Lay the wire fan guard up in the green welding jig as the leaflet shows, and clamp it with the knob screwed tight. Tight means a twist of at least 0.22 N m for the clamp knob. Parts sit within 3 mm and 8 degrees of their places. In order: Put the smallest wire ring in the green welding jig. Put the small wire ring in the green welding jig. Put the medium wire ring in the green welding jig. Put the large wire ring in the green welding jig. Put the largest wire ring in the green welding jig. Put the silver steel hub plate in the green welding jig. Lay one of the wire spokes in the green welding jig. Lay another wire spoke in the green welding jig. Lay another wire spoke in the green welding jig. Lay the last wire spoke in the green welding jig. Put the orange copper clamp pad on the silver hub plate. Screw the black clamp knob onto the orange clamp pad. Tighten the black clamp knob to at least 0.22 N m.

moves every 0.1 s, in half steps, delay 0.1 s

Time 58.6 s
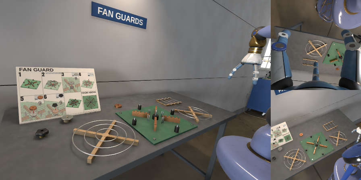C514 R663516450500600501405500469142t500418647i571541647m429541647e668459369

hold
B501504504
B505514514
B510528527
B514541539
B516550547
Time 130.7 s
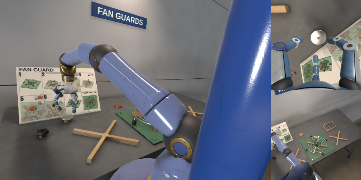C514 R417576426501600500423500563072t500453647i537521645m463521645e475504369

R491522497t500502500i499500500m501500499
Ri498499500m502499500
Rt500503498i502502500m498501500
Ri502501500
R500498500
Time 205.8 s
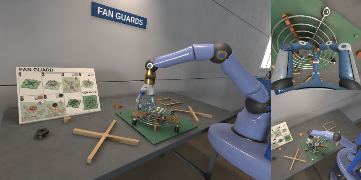C514 R524571446499600499447500585019t500482633i515509633m485509633e597486418

R555500584500536500500
R561500591500536500500e518484523
R563500592500536500500
R560500589500534498500
R561500593502534498500
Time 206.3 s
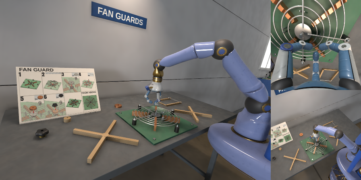C514 R537571465499600500473500596020t500482633i515509633m485509633e602481424

R561500593502534498500
R561498591500534500500
R561500591500534500500
R563500590502534500500
R561500591502534500500
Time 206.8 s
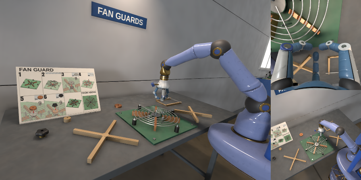C514 R555572492500600499508501600020t500482633i515509633m485509633e605480434

R561500591500534500500
R561500593500536498500
R561500591502534500500e500522545
R561500591502534500500
R561500591502534500500
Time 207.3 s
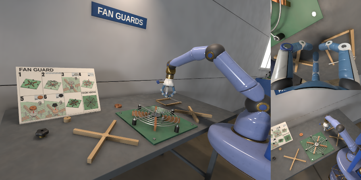C514 R571572516500600500538500593020t500482633i515509633m485509633e606484446

R563502592502534500500
R561502591502534500500
R563500590500536500500
R561500591500536500500
R555502584502534500500
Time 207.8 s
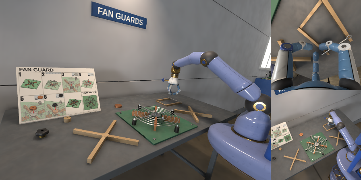C514 R587572540500600499565500576020t500482633i515509633m485509633e610493462

R549506573502532500500
R544518565502526500500
R539534558502516502500
R525542540
R514538522
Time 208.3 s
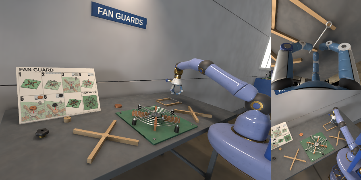C514 R599577558500600500580500559020t500482633i515509633m485509633e617506478

R506522509
R502510502500500500500
hold
R500498500
hold
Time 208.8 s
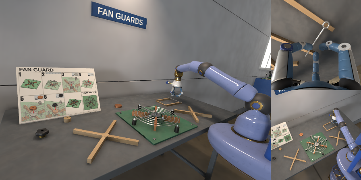C514 R600581560500600500580500559020t500482633i515509633m485509633e618510481

hold
hold
R500512498
R498526498500502500500
R498536500
R498538500502502500500
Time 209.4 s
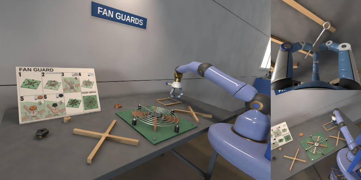C514 R600584560500600500581500559020t500482633i515509633m485509633e617510481

R500536498
R500528498
R500514500
R500504500
hold
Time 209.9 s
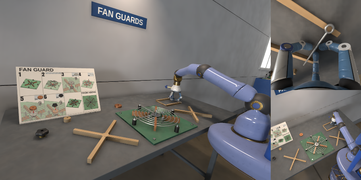C514 R600591560500600500581499558020t500482633i515509633m485509633e616513481

Rt500505500i495497500m505497500
hold
Rt500505500
Rt500505499i495497499m505497499
Rt500504500i495497500m505497500
Rt500499500m505497500
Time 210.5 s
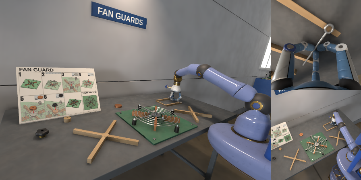C514 R600591560500600501581499558007t500488633i509506633m490506633e616513481

Ri495497500m505497500
Rt500504497i495496496m505497496
Rt500513491i486492486m514492486
Rt500520486i479488476m521488476
Rt500519485i478487475m522487475
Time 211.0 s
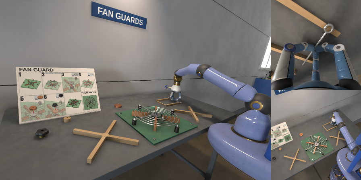C514 R600591560500600501581499558000t500489631i505504632m494504632e616513481

Rt500517487i479487478m520487478
Rt500515490i482488482m518489482
Rt500512492i485490486m515490486
Rt500510494i488492489m512492489
R500492500t500507495i491494492m509494492
R500474500t500505497i494495495m506496495
R497446492t500503499i497497497m503497497
R493422481t500504498i496496496m504496496
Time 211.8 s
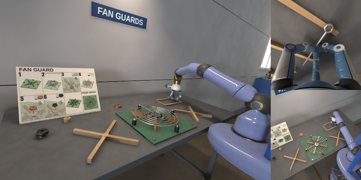C514 R600588560500600501581499558000t500490632i506504632m495505632e616512481

R488422468498490500500i495496496m505496496e492452465
R486442456498472500500t500505497i494495495m506495495
R482468444498454500500t500506497i493495494
R478482435500442500500t500506496m507495494
R472492424500436500500t500507496i492494493m508494493
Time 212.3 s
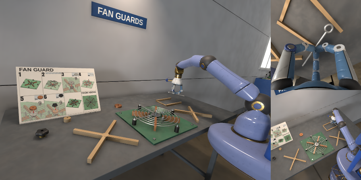C514 R596573549500600500565500576001t500490632i506505632m494505632e614499472

R471496414498434498500i491494492
R470498410498434498500t500508495m509493492
R470498410498434500500i490493491
R468500408498436500500t500508494i489492490m510493490
R468500408498436498500t500509494m511492490
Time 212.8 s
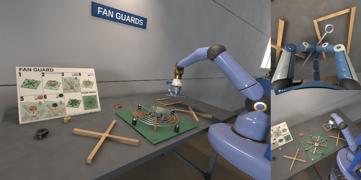C514 R589573529499600501517499599000t500490632i506505632m494505632e614483455

R470498410500436498500i488492489
R470498410500434500500t500510493m512492489
R470500410498434500500i487491488m513491488
R468500410498436498500t500511492i486491487
R468500410498436498500i486490486m514491487e513478459
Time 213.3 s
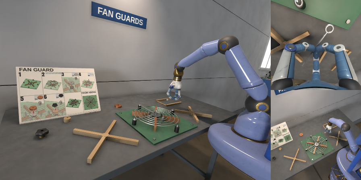C514 R580573502500600501454499589000t500490632i506505632m494505632e619473442

R470498408498434500500t500512492i485490486m515490486e513480461
R470500410498434500500t500512491i485490485
R470500410498436500500t500513491i484489484m516490485
R468500408498436500500t500513490m516489484
R470498410498436498500i483489483m517489483
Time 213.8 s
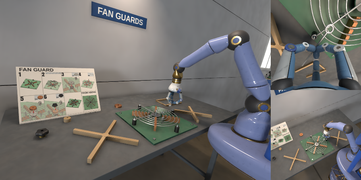C514 R572573478499600501412499547000t500490632i505505632m495505632e623468432

R470500410498434498500
R468500410498434500500t500514489i482488481m518488482
R470500410498434500500
R470500408498434500500t500515488i481487480m519488480
R470500412498436500500
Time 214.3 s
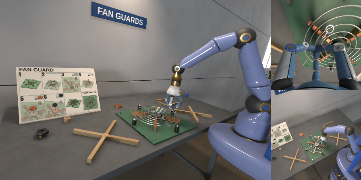C514 R564573454500600500401500489000t500490632i505505632m495505632e625466426

R471500414498436500500t500516487i480487478m520487479
R472506424498442500500
R476518435498456500500t500517486i479486477m521487477
R483530452500472500500
R490536465t500518486i478486476m522486476
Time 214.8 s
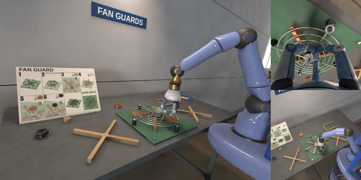C514 R557575436500600500416500446000t500491632i505505632m495505632e623466422

R495530481t500518485i478486474m522486475
hold
hold
hold
hold
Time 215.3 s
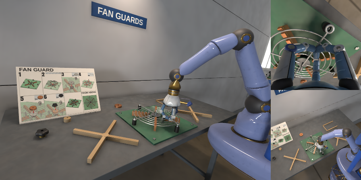C514 R556581431500600500419500441000t500491632i505505632m495505632e619468421

hold
R498504500500498500500
R496510501500496500500
R496514501500496500500
R498514500
R500514500
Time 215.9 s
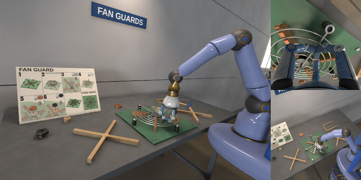C514 R555583431500600500420500439000t500491632i505505632m495505632e618469422

R500514502
R500510500
hold
R500500500
Rt500517486i479486477m521486477
hold
Rt500512490i485490484m515490484
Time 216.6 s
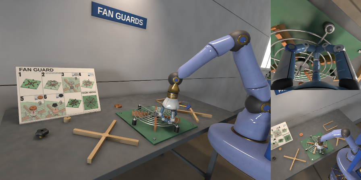C514 R555585431500600500420500439000t500491632i505505632m495505632e616470422

Rt500501497i498497495m502497495
Rt500494501i508503500m492503500
Rt500493501i509504501m491504501
Rt500493502
Rt500497501i504502501
Rm498501501
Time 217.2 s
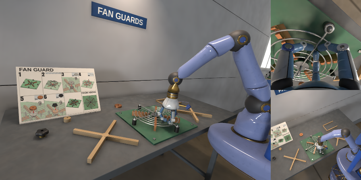C514 R555585431500600500420500439014t500484632i512508632m488508632e616470422

Ri502501501m498500501
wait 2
R500484500i501500501m498501501
R500464500
R500438500m500501500
R500426500i499500500m501500500
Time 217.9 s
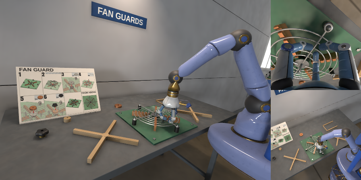C514 R555582431500600500420500439018t500483633i515509633m485508633e618469422

R500432500
R500452500
R498474500
hold
hold
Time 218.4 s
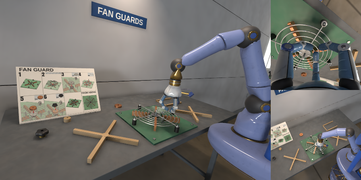C514 R555567431500600500420500439017t500483633i514509633m486509633e625465421

R500500502
hold
B500503500
B500508500
B500514500
B500520500
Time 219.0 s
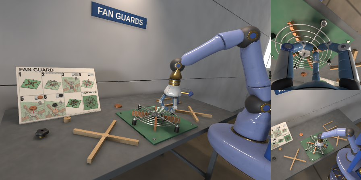C514 R554567430500600500420500439017t500483633i514509633m486509633e624465420

B500526500
B500531500
B500536500
B500540500
B500544500
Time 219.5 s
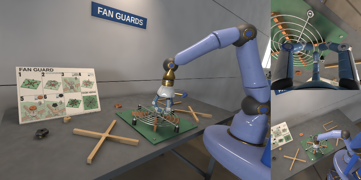C514 R542567422500600500420500439017t500483633i514509633m486509633e612465412

B500547500
B500549500
B500550501
B500551501
B500551500
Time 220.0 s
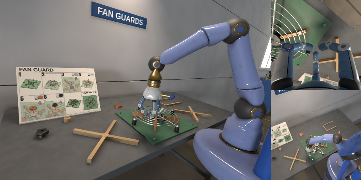C514 R524567409500600500420500439017t500483633i514509633m486509633e592465397

B500550500
B500549500
B500547500
B500543500
B501539500
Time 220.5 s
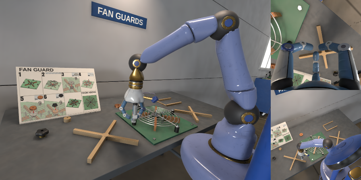C514 R501567392500600500421500439017t500483633i514509633m486509633e571465382

B501536500
B500531500
B499525500
B500519500
B500514500
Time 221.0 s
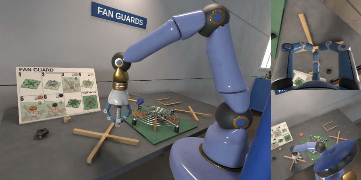C514 R487567382500600500421500439017t500483633i514509633m486509633e557465372

B500508500
hold
hold
hold
hold
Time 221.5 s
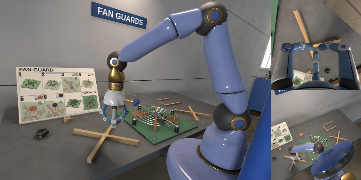C514 R484567380500600500421500439017t500483633i514509633m486509633e554465370

hold
hold
R499500518t500495500i505502500m495503500
R497500539502502502500t500491500i508504500m492504500
R495502566505502505500
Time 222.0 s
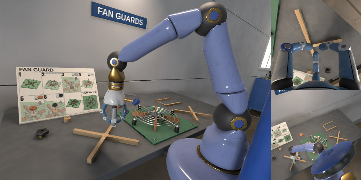C514 R484567382500600500420500439022t500481633i516509633m484510633e554465370

R493504585505502507500t500496500
R491504601505504507500
R491504607507504507500
R492504607507504507500
R492502605508504509500
